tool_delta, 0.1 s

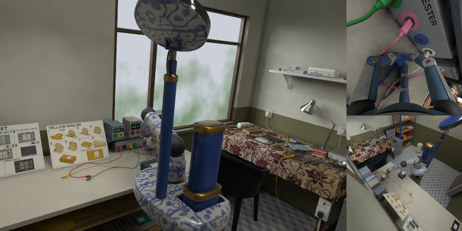R -128 797 1922, -30 70 65, 64 -36 68, 18, tips 0 -19 147, 10 6 147, -17 11 147. Base. Camera 818, 2 26 97, 100 -9 0

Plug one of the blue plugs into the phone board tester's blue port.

R491496489500500500496t500499500i495497500m500499500 B500500500
